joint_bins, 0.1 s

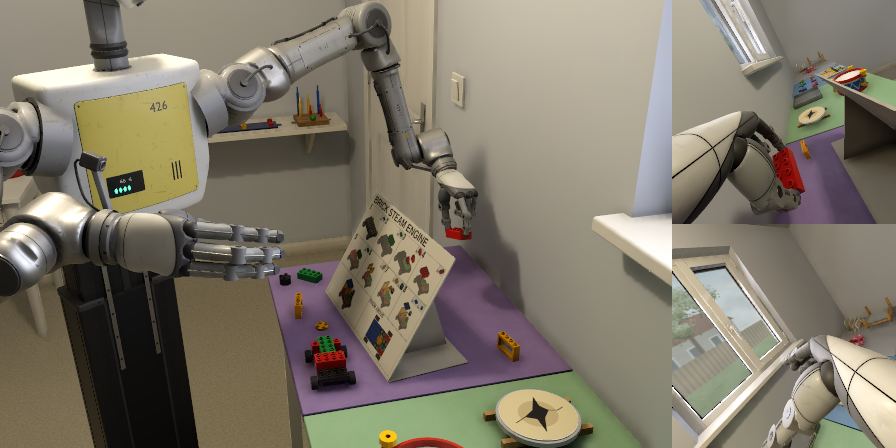R joints 34 48 -9 111 -112 41 -109, 635 -119 555, 22 94 -25, 97 -18 17, 104, tips 9 -10 133, 25 112 135, 7 113 135, -11 113 131. L joints 34 109 -111 100 60 45 28, 333 669 212, 22 -19 -96, -94 20 -26, 36, tips 13 -16 134, 19 -88 136, 7 -48 68, -11 -46 60. Torso joints 830. Base. Camera 1247 -518 879, -69 60 -40, 67 74 -4

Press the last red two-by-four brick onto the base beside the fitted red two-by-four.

128 128 128 128 128 128 128 255 128 128 128 128 128 128 128 128 128 128 128 128 130 130 132 127 109 132 137 52 128 128 128 128 128 128 128 128 128 128 128 128 128 128 128 128
